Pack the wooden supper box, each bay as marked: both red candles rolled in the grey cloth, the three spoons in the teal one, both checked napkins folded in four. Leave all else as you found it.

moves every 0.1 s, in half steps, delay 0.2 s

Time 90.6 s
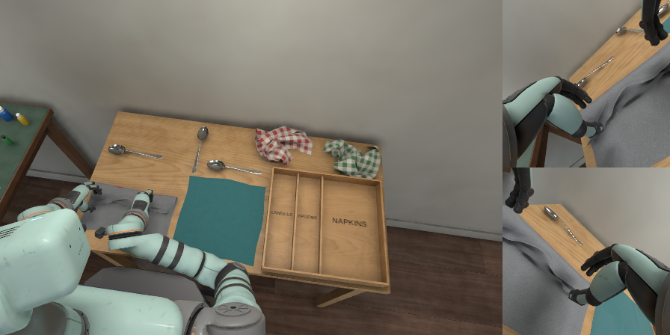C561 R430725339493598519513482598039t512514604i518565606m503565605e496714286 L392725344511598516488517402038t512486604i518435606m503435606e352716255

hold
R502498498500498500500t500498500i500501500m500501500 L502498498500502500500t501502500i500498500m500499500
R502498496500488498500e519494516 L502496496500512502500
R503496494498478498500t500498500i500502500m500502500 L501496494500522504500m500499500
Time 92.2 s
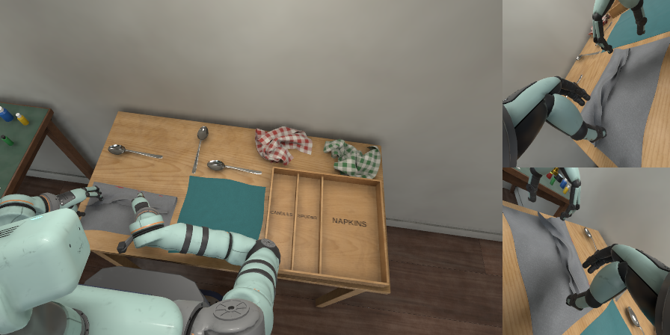C561 R431724334492599511452487587053t512507604i518572606m503572605e517703300 L390724339510599508432513428052t513493604i518428606m503428605e326700263

R503496490496472498500t500498500i500502500m500502500 L501496490500526504500m500498500
R503496488498472498500t500497500i500502500m500502500 L501496490500528504500t500502500i500497500m500498500
R503496488498474498500 L499496490500528504500t500502500m500498500
R501496490498474498500t500498500i500502500m500502500 L499496490500526504500t500502500m500498500
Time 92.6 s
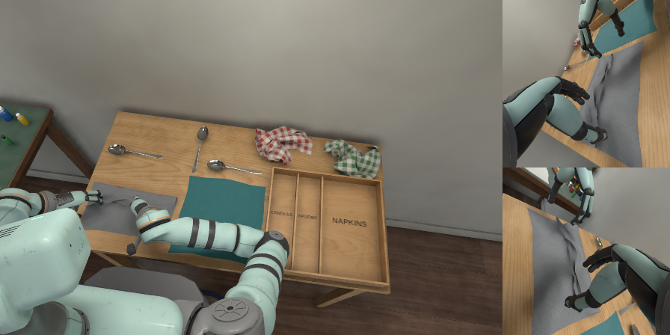C561 R431724332493599508435490575057t513504604i518574606m503574605e522698304 L390724337509599506418510443057t513496604i518425606m503426605e322695266

R501498490498472496500 L501498490498526502500
R501502490498474496500t500498500i500502500m500502500e514472519 L501502490498526502500t500502500i499498500m500498500
R503506492498474498500 L501506490500526504500
R503508490498474498500t500498500i500502500m500502500 L501508490500526504500t500502500i500498500m500498500
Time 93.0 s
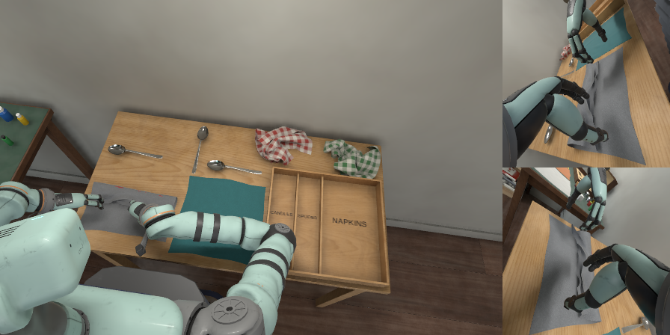C561 R431725330494600505421492561061t513503604i518576606m503576605e525693307 L390724335507600503408508461060t513497605i518424606m503424605e319691270

R501510490498474498500 L503510490500526504500e502500518
R501512490498474498500t500498500i500502500m500502500 L503512490500528504500t500502500i500498500m500498500e505504516
R501514490498474498500 L503514490498526504500
R501514490498474498500t500498500i500502500m500502500 L503514490498526504500t500502500m500498500
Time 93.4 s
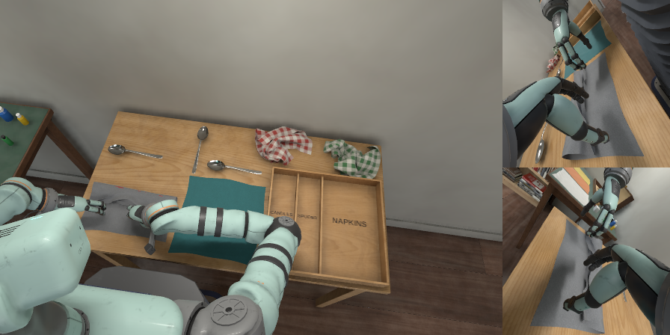C561 R431727328496600503410495543065t513501604i518578606m503578605e527689310 L390727333505600502402505481064t513499605i518422606m503422605e319690274

R501512492498474498500 L501512492500526502500
R501512492498474496500t500499500m500502500 L501510492500526502500t500502500i500499500
R503510494498474496500t500499500 L503508492500526504500t500501500m500499500
R503506494498476498500 L503506494500524504500
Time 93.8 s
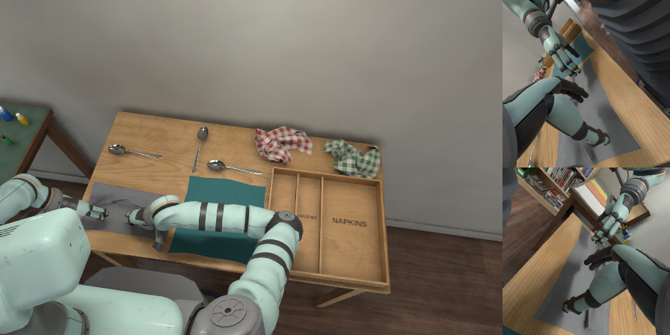C561 R431731326498600501403497524069t513499604i518580606m503580605e527685312 L390731331503600500400503501068t512501604i518421606m503420605e320690278

R500500496498486500500 L502502496500514502500
hold
hold
hold
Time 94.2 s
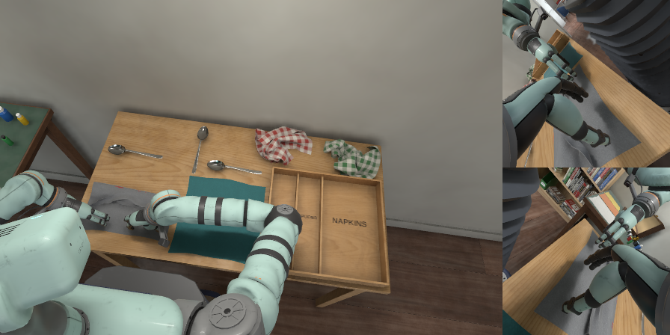C561 R431732326498600500401498513070t513498604i518580606m503581605e527682314 L390732331501600500401501513069t512502604i518420606m503420605e320689281

R502502498 L500502498
R504508496 L498508498
R505514494 L498512496
R505516494500498498500 L499514494500500502500
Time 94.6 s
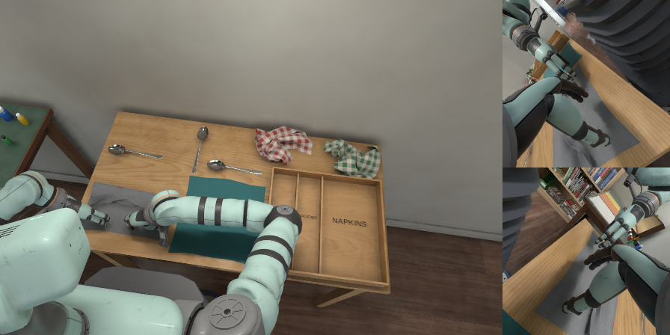C561 R431733325498600500401498513070t513498604i518580606m503581605e527683314 L389733331501600500401501513069t512502604i518420606m503420605e320690281

R505516494 L499516494
R505516494 L498516496
R505516494 L498516496
R505514494 L498514496
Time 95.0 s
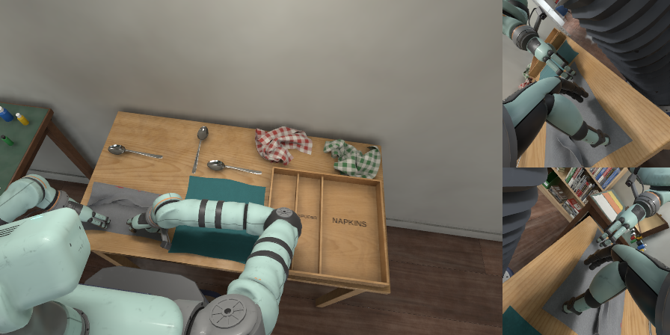C561 R432738325499600500401499512070t513498604i518580606m503581605e527685312 L389738330501600500401501513069t512502604i518420606m503420605e321691279

R503512494 L498510496
R502508496 L498508496
R502504496
Rm501500500
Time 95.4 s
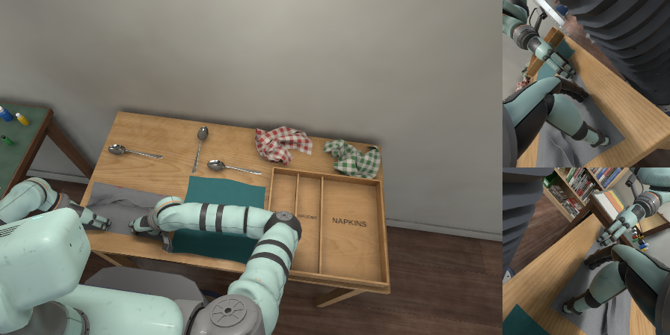C561 R432740324499600500401499512070t512498604i518580606m503581605e527687311 L388740330501600500401501512069t512502604i518420606m503419605e321692278

Lt501500500m501500500
hold
Rt501500500
Ri500501499m501499501
hold
Rt501502501i500499500m501497501 Lt501498500m501502500
Rt501507501i500496501 Lt501493501i500503501m500503501
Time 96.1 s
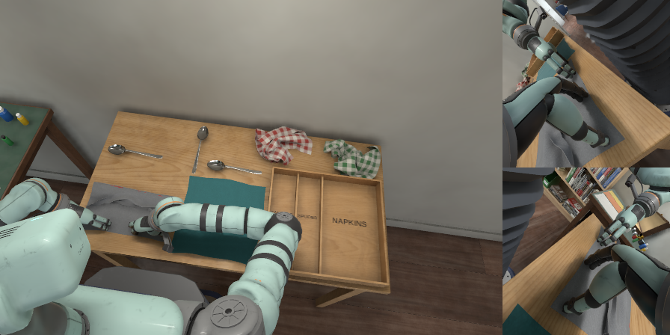C561 R432740324499600500401499512070t512498604i518581605m503581605e527687311 L388740330501600500401501512070t512502604i518420606m503419605e322692278

R500504498t501515501i500491501m500494500 L502502498t501485501i500508501m500506501
R498504498t501525499i499485501m500491500 L504502496t502474499i500516500m500510500
R496504500t502532497i499482500m500489500 L504504496t502469497i500519499m500512499e508510499
Rt502530495i500483498m500489499 L504504498t502472495i500518498m500512499
R498506500t502519495i500485497m500491499 L504504500t502482495i500516497m500510499
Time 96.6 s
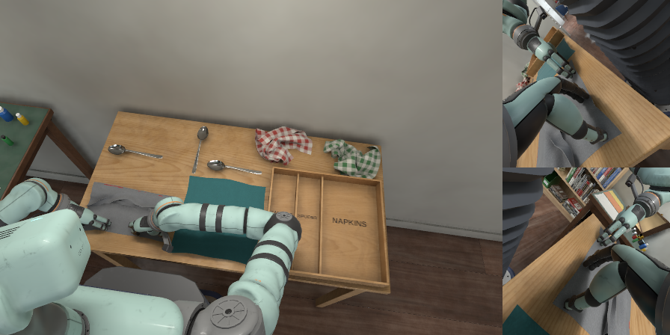C561 R432740324499600500401499512051t512510605i517571606m503575605e526687312 L389740329501600500401501512048t512488605i517428606m503426605e322693278

R498506500t500502498i500491498m500496499 L502504500t500497498i500511498m500505499
R498504500t499490502i500496499m500498500 L502504498t499510502i500506499m500502500
Rt499477504i500507501m500505501 L502502498t498524504i500496500m500493501
R498502500t499484503i500502501m500500501 L502502498t499516503i500501500m500499501
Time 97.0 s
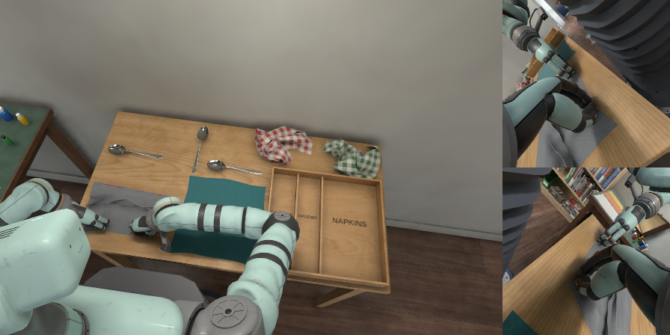C561 R430740324498600500401499512020t514531601i517563605m503565604e525687312 L390740329502600500401502513019t514468601i518435605m503437604e323694278

Rt499485502i500506501m500504501 L502502498t499515502i500496501m500496501
R498504500t500489501 L502502498t500513501
Rt500492501i501503500m500500501 Lt500510501i500498501m500499501
R500504500t500494500m500499500 L502504500t500508501
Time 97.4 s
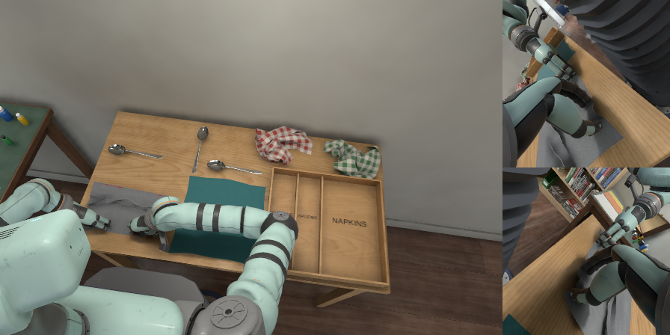C561 R430740324499600500401499512037t513516604i517566606m503567605e525687312 L391740329501600500401501512035t513482604i518434605m503434605e323694278

R500504498t500495500
Ri500499500m500499500
Rt500498500 Lt500504500i500500499
Rt501506500i500496500m500498500
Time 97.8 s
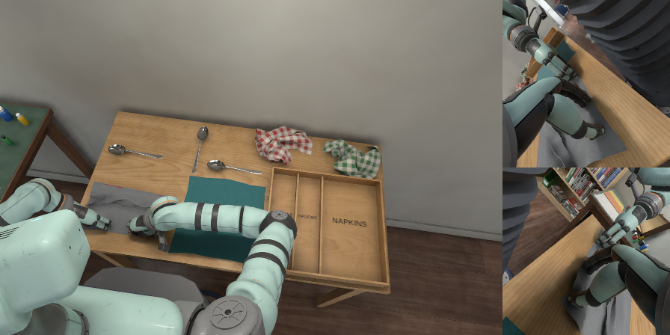C561 R429740324499600500401499512045t512510605i518568606m503567605e524687312 L391740329501600500401501513043t513489605i518433606m503434605e323694279

Rt501513498i499493499m500496499
Rt501517498i499490499m500495499 Lt499503500
Rt501513498m500496499 Lm500499500
Rt500505500i500496500m500497500 Lt499502500
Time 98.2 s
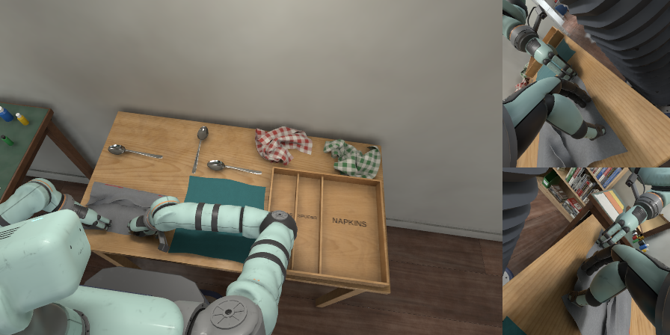C561 R429740324499600500401499512032t513519603i517562605m503564604e524687312 L391740329500600500401500513043t513490605i518433605m504434605e323694279

Rm500497501
Rt500498501 Lt499502500
Rt500498501m500498500
Rt500497501m500498500 Lt499501500
hold
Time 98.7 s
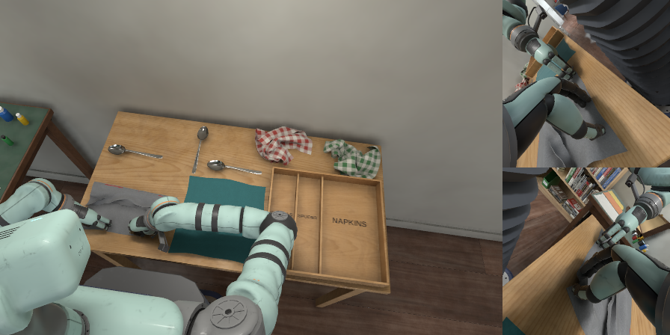C561 R429740324499600500401499512022t513524604i517559605m504559605e524687312 L391740329500600500401500513043t513489604i518433605m504433605e323694279

hold
hold
L500504498
hold
Rt500497501 Lt499500500
hold
hold
Lm500499501
hold
Lt499499500
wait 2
R500502500t499495501i500501501m500501501
R500500500 L500502500
R500498500t499495500i500502500m500502500 L500500500500500498500
R498496500t500497500i501501500m500501500 L502500498
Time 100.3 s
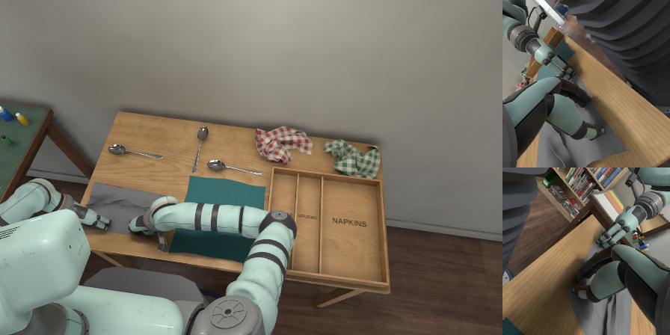C561 R429740324499600500401499512022t513523604i517558605m504559605e524687312 L391740329501600500401501512043t513489604i518433605m503433605e323694279

Rt500498500 Lt500494500i500504500m500502500
R498496498 Lt501488499i500507500m500504499
Rt500501500i500498500m500498500 Lt501482497i500511499m500506498
Rt500505499i499497499 L502500498t501483496i500510498m500507498
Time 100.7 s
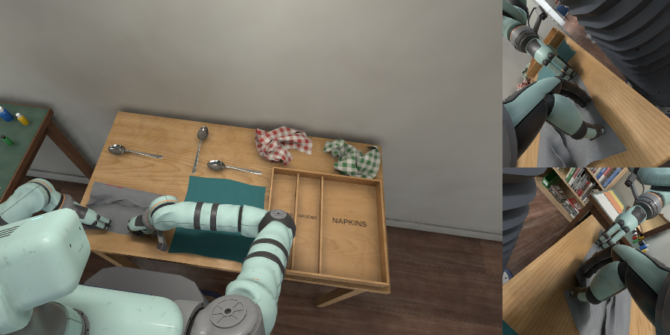C561 R428740325499600500401499512028t513519604i518560605m503560605e524687313 L391740329501600500401501512040t512487604i518435605m504434606e323694278

R500496498t500502500i500499500 Lt501491498i500506499m500506499
Rt500505499i500497499 Lt500500501i500502500m500504500
Rt501508498i500495499m500498499 Lt500504502i500499501m500502501
Rt500500501i500499500m500499500 Lt499505502m500500501
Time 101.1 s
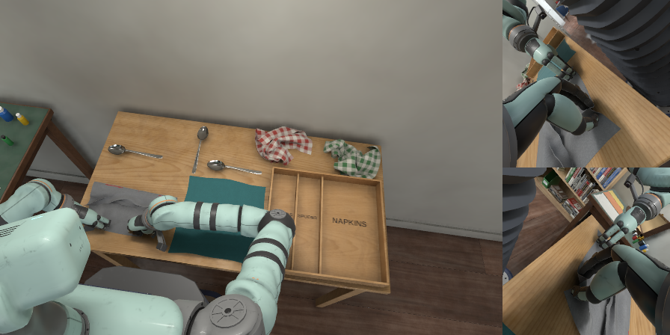C561 R428740325499600500401499512024t513522604i518557605m504558605e523687313 L391740329501600500401501512015t514471601i518445604m504441604e323694278

Rt500501500i500500501m500499500 Lt500505501i500497501m500498501
R500498498t499496501i500502501 L502498498t499508501i500494501m500496501
Lt500510501i500493500m500494500
Ri500501500 L502498498t500509501i500493500m500495500
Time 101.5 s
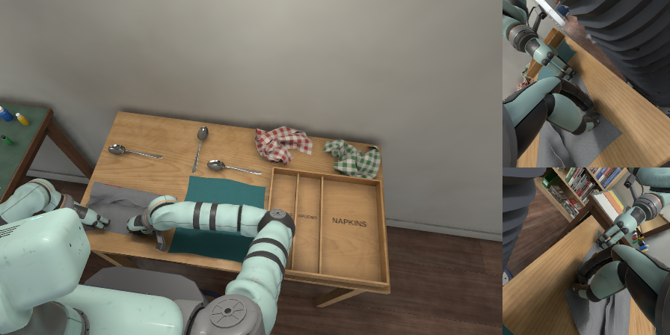C561 R428740324499600500401499512019t513524604i518556605m504557605e523687313 L391740329502600500401502512020t513476603i518443605m504442605e323694278

Lt500508501m500496500
Lt500506501
Lt500505500m500500501
Rt500501500i500499500m500499500 Lt500501500i500501500m500501500
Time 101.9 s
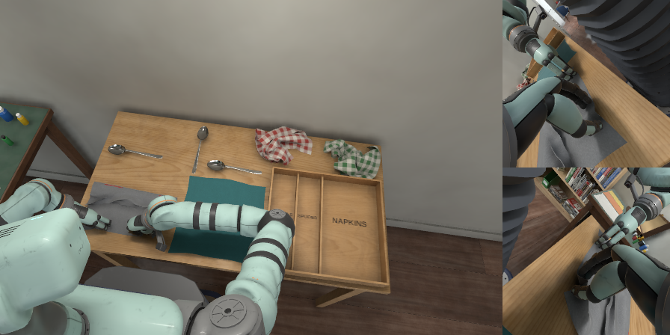C561 R428740324499600500401499512022t513522604i518557605m504557605e523687313 L391740329502600500401501512034t513483604i518436605m504436605e323694278

Rt501504500i500497500 Lm500502500
Rt500501500i500498500m500498500 L502500498t500498500i500502500
R500496500t500504499i500497499 Lt500494500i500502500m500502500
Rt501511497i500493498m500496499 Lt501484497i500508499m500505499
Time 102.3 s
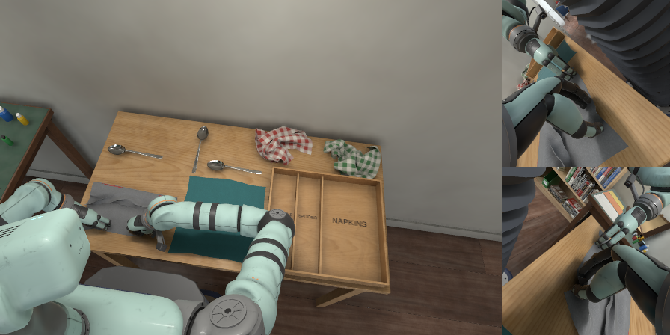C561 R428740324499600500401499512019t513524604i518555605m504556605e523687313 L391740329501600500401501512036t513485604i518437605m504437605e323694278

R500498498t500501500i500499500m499500500 L502500498t502476494i499514497m500508498
Rt500505499i500497499m500498499 Lt502479494i499513497m500508498
Rt500496502i500502501m500500501 Lt501491498i500507499
Rt501506498i500496499m500497499 Lt499502502i500500501m500503501
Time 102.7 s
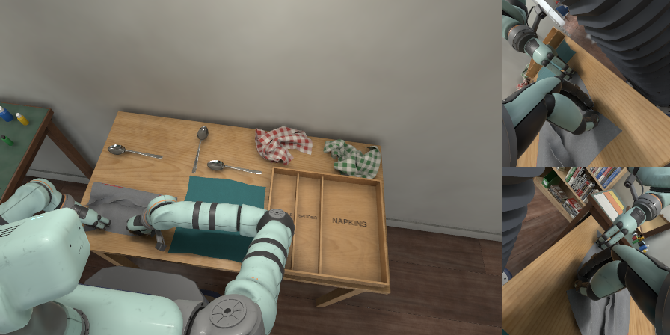C561 R428740325499600500401499512010t513530603i518551604m503554605e523687313 L392740329501600500401501512010t514468601i517447603m504443604e323694278

Rt501513495i499491497m500495498 L504496498t499506503i500498502
Rt501515494i499490497m500494498 Lt499506502i500497501
Rt501510497 Lt499507502i500497501m500498500
R500496498t501506498i500496499 Lt499510502i501494501m500495501
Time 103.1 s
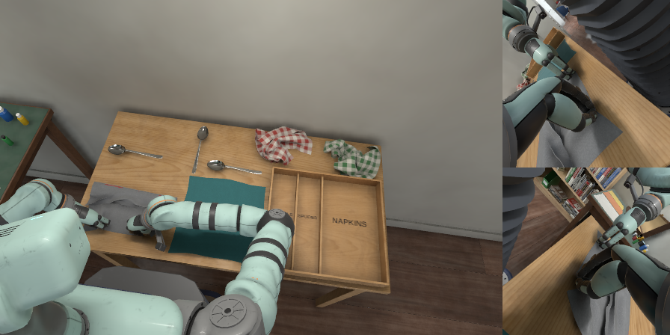C561 R428739325499600500401499512000t514536601i517546603m503550603e523687313 L392740329502600500401502512006t514467602i517449604m504447604e323694278

Rt500504499 Lt500511502i501493501m500494501
Rt500501500i500498499m500499500 Lt500509502i500493501
Rt499498501i500499500m500500501 Lt500508501m500496500
Rt499497502i500500501 Li500498500
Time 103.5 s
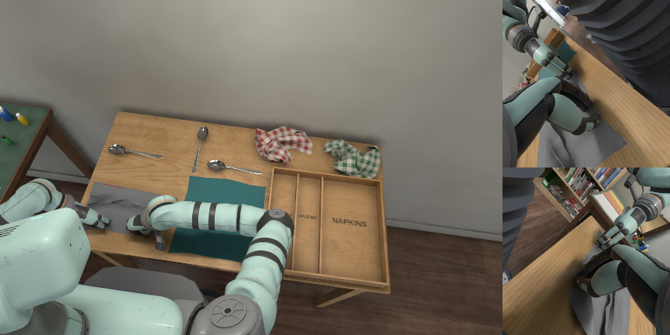C561 R427739325499600500401499512000t514537601i517546603m503548603e523687313 L392740329502600500401502512023t513478604i518442605m504442605e323694279

Rt499496502i500501501m500501501 L500500498t500506500m500499500
Rt500496502
hold
hold
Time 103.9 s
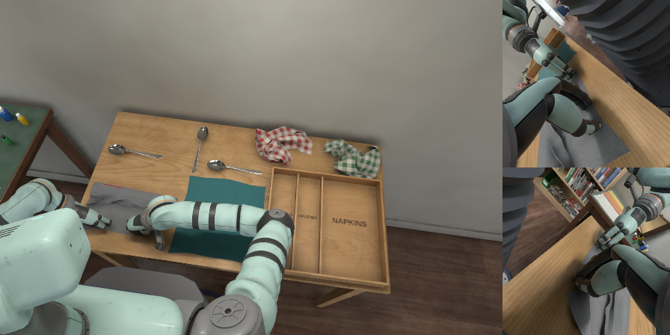C561 R427739325499600500401499512002t513533603i517547605m503549604e523687313 L392740329501600500401501512029t513482604i518440605m504440605e323694279

Rt500499500 Lt500498500i500502500m500501500
Lt501492499i500505499m500503499
Rt500501499i500499500m500499500 Lt501487498i500508499m500504499
Rt501510496i500494498m500496499 L502494498t501488498m500504499
Rt502520492i500487495m501493498 L502490496t500494499i500503500
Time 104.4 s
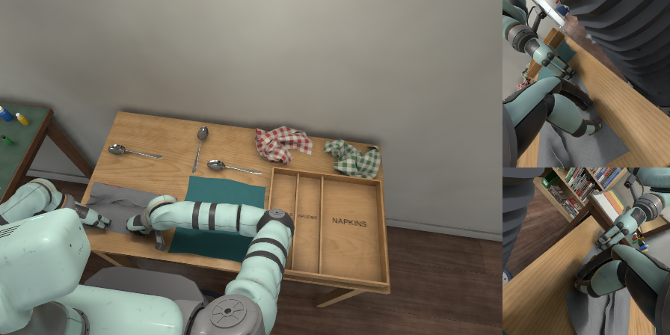C561 R427739325499600500401499512004t513532604i517547605m503549605e523687313 L392740329501600500401501512020t513477603i518444604m504442605e323694279

Rt503524488i499484492m501492496 L500486498t499509502i500494501m500497501
L500482498i500493501m500496501
Ri498486493m500492496 L502484498
hold
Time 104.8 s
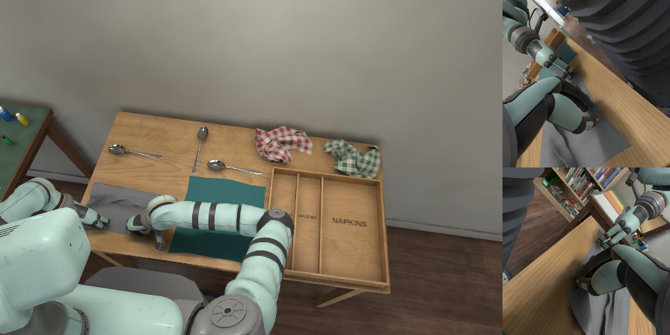C561 R427739325499600500401499512000t514539602i519544604m504545603e523687313 L392738329501600500401501512018t513475604i518445605m504443605e323693279

hold
Rt504520490i500485493
Rt504520489
Ri500484492
Rt505521489m501493497
hold
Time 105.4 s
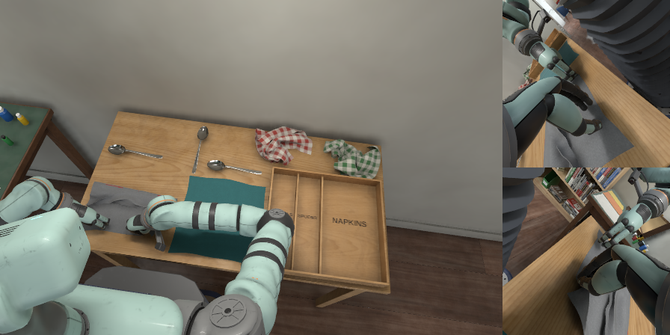C561 R427739324499600500401499512000t511539602i515545604m503545603e523687313 L392737329502600500401502512027t512481605i518441605m504441605e322693279

hold
hold
Rm500492496
hold
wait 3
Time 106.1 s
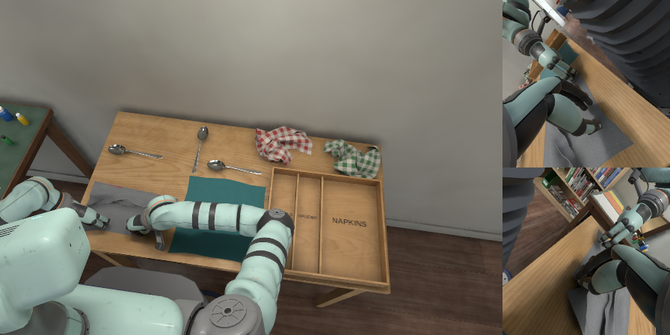C561 R427739325499600500401499512000t512540602i519543604m503544604e523687313 L392737329502600500401502512027t512481605i518441605m504441605e322693279

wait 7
R502492498 L502494496500488498500t500501500i500499500m500499500
R502488500 L502490496500478498500t500502500i500498500m500498500
R502486500 L500488496502474498500t500504500i500496500m500496500
R504486500 L501488494502474496500t501502500i500498500m500498500
R504484500m501492496 L503488494500474496500t501504500i500496500m500496500
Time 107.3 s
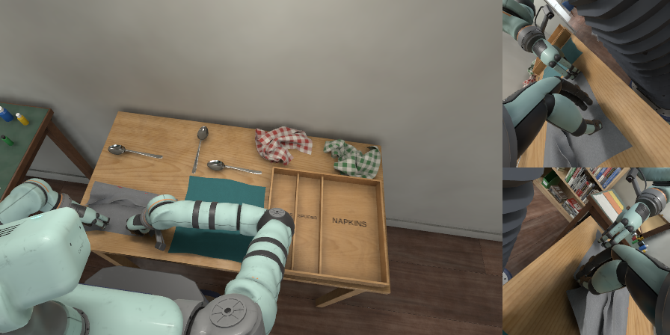C561 R427738325499600500401499512000t512540602i519543604m503545604e523686314 L392736329503600500400503502030t512482605i518440605m504439605e321693275

R504482502 L503486494500474498500t500502500i500498500m500498500
R506482503t505521488 L505486494500474498500t500503500i500497500m500497500
R506482503 L505486494500474496500e507510468
R504482502i498487494 L503488494502474496500t500503500i500497500m500498500e509512467
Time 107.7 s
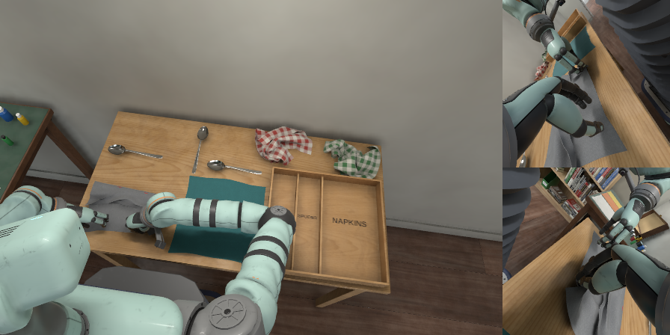C561 R428735325499600500401499512000t511539602i519541603m503545604e524684315 L392734328505600502402505481037t513485605i518436605m504436605e321693269

R504482502i498488494 L503490494502474498500i500498500e509510469
R504482502 L503492494500474498500t500503500i500498500m500498500e511512471
R504484502m501490495 L503492494500474498500m500498500
R504486502 L505496494500474498500i500499500
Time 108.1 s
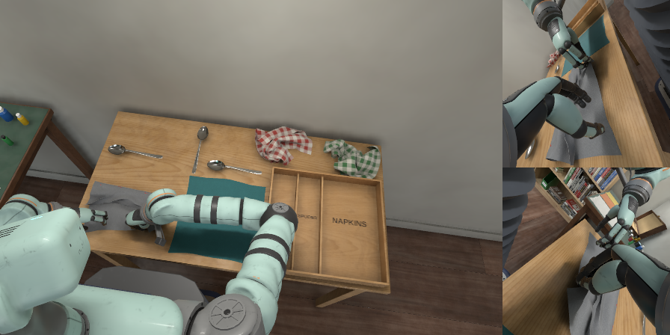C561 R429731327499600500401499512000t509539602i517540603m503546605e525681316 L393732327507600503408507462042t513488605i518433605m503434605e323695262

R504484502 L504498496502472498500
R504484502 L504500496502472500500
R502486502i499488493 L504500496500472502500
R502486504 L506500497500472500500
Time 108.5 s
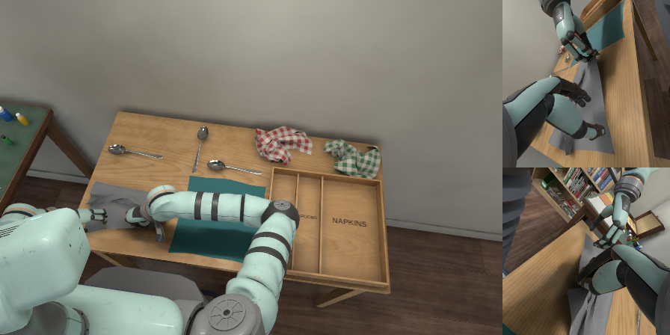C561 R429729327499600500401499512000t509539602i517540603m502546605e525679317 L393732327508600505418509443044t513490605i518432605m503432605e327699255

R504486504i499488494 L506500497500472500500e539528469
R504490502t507522488 L504500496500472500500
R504492500 L502500496502474502500
Rm502489495 L502498496502484502500
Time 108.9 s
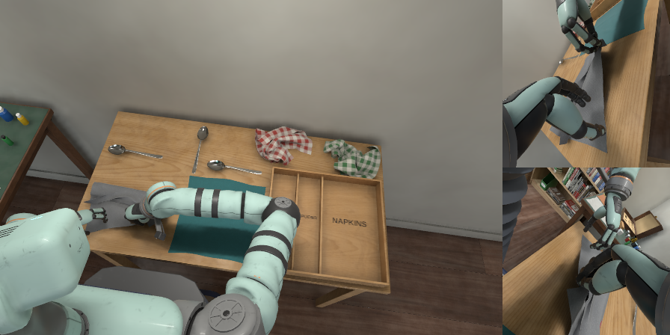C561 R430726329499600500401499512000t509539602i517538602m502546605e525678317 L394732326506600506432509427044t513490605i518432605m503432605e335705248

L502498498500496500500
hold
hold
hold
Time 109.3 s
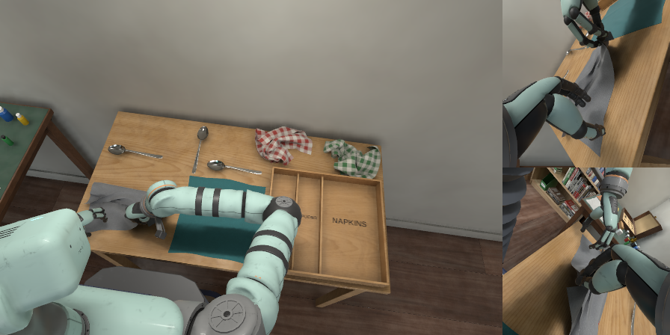C561 R430726329499600500401499512000t510541602i517534601m503547606e526677318 L394733326505600507440509421044t513490605i518432605m503432605e337706246

hold
L500498498500512502500t500501500i500499500m500499500
R500498498 L500498498500524502500t500502500i500497500m500498500
L500498500500528502500
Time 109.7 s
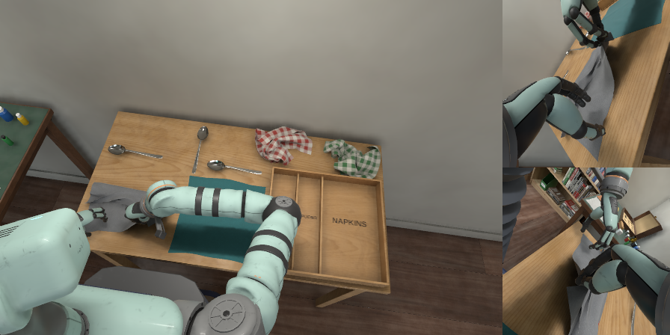C561 R430726329499600500401499512000t510541602i517534601m503547606e526677318 L394733326505600507437508423045t513490605i518432605m503432605e336705248

R498500498 L498498500500528502500t500502500m500498500
L498498500498528502500t500502500i500498500m500498500e471482532
R500500496 L500498500498528502500t500503500i500498500m500497500
L500498502500528502500
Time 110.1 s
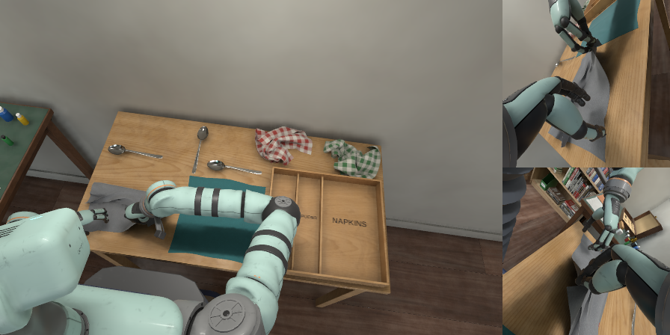C561 R429726329499600500401499512000t510541602i517534601m503547606e525677318 L394733327505600505423507436049t512492605i518430605m503430605e330701253

R500500498 L500498500500528502500t500503500i500498500m500497500
R500502498 L498498500500528502500
L498498502500528502500t500502500i500497500m500498500
R498500498 L498500500498528502500t500502500
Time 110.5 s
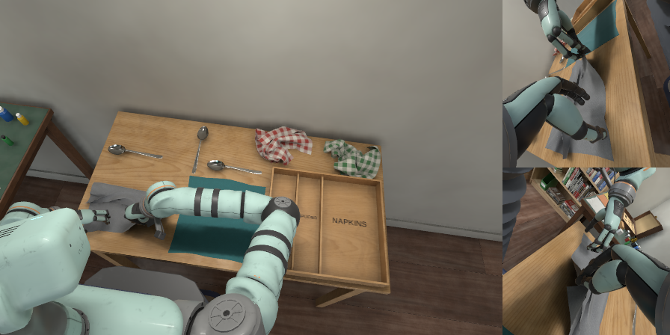C561 R429727329499600500401499512000t510541602i517534601m503547606e525678317 L393733327504600504410505457055t512495605i518427605m503426605e323696262

R498500498 L500500500498528502500t500502500i500497500m500498500
R500500496 L500500502500526502500t500502500
R500500496 L500498500500526502500t500503500i500498500m500498500e497494528
R498500498 L498498500498528502500m500498500
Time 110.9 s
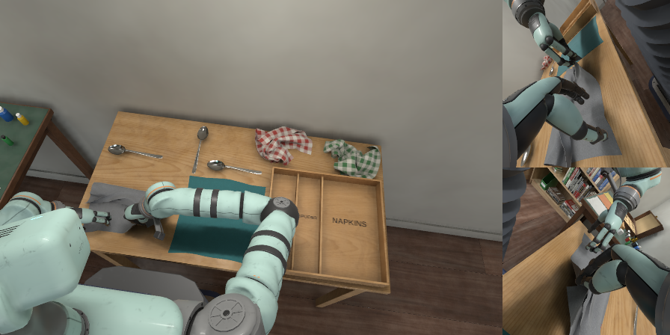C561 R429728329499600500401499512000t510541602i517534601m503547606e525679317 L393734328503600502403504475059t512496605i518424605m503425605e321693268

R498500498 L498500500498528502500t500503500i500498500m500497500
R500502498 L500500500500528502500m500498500
L500500500500528502500t500502500i500498500m500498500
R500500498 L500502498500528502500
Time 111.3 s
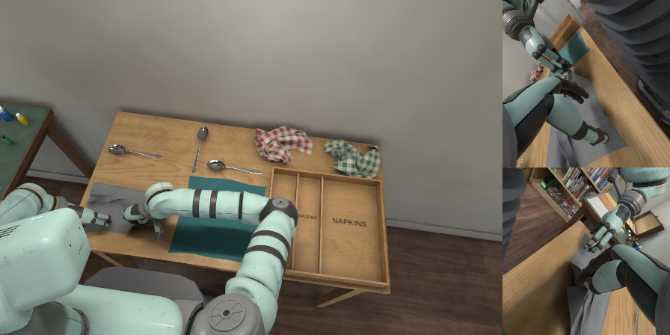C561 R428728328499600500401499512000t510541602i517534601m503547606e524679317 L392734328502600501400502498065t512500605i518422605m503422605e320691276

L500502498500526502500
R500500496 L500502498498518502500
R500500496 L500504498
R498500498 L502510498500504500500
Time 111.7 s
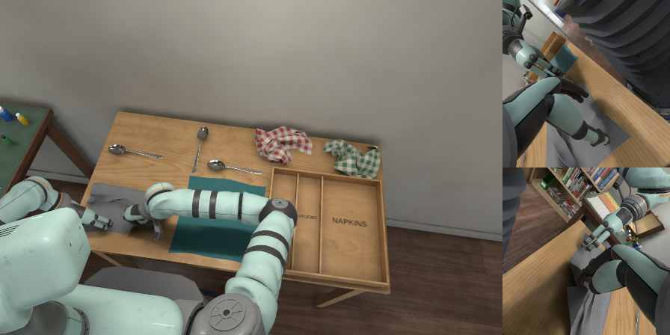C561 R428729328499600500401499512000t510541602i517534601m503547606e524680317 L392736328501600500401501517067t512501605i518421605m503421605e320690281

R498500498 L502512498502504500500
R500500496 L500512498502504500500
R500500496 L500512498500504500500
R500500498 L500510498500504500500
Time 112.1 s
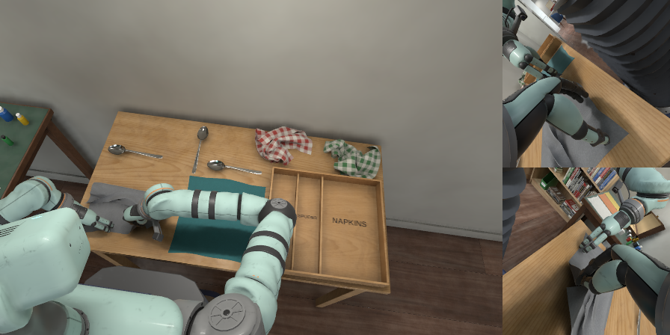C561 R427730328499600500401499512000t510541602i517534601m503547606e523680317 L392739328501600500402501520067t512501605i518421605m503421605e321691281

R500500498 L502508498500504502500
Le508508503
L500502498500502500500
Lm501499501
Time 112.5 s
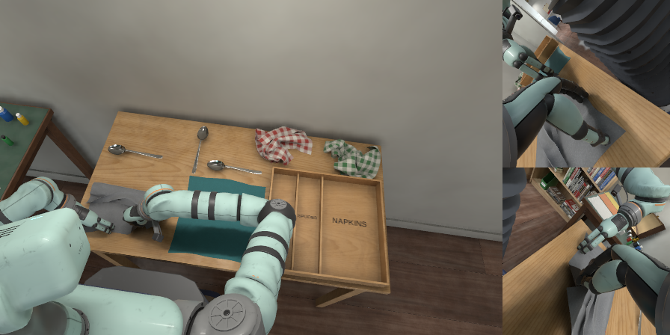C561 R427730328499600500401499512000t510541602i517534601m503547606e523680317 L392740328501600500403501523067t513501605i518421605m503421605e322692282

hold
Lm501499501
Lm500498500
Lt500499499
Lt500498499i500501500m500501500
Lt500495500i500504500m500503500
L502502498t500485501i499511500m500507500
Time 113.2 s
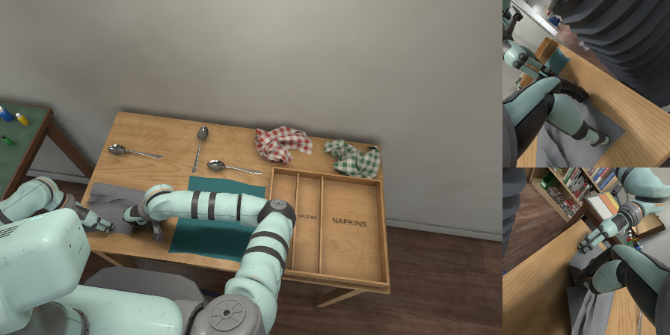C561 R427730328499600500401499512000t510541602i517534601m503547606e523680317 L392740328501600500403501523068t513501605i518421605m503421605e323692281

Lt501481501i499513500m500509500
Lt501486500i500508500m500507500
Lt501491500i500502500m500503500
Lt501500500i500496500m500499500
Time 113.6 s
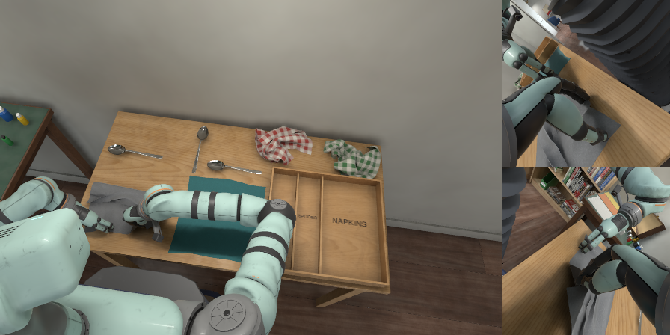C561 R427730328499600500401499512000t510541602i517534601m503547606e523680317 L392740328500600500403500523049t512492605i517432605m503427605e323692282

Lt500506500i500492500m500496500
Lt500507500i500492500
Lt500508500m500496501
Lt500508500m500497501
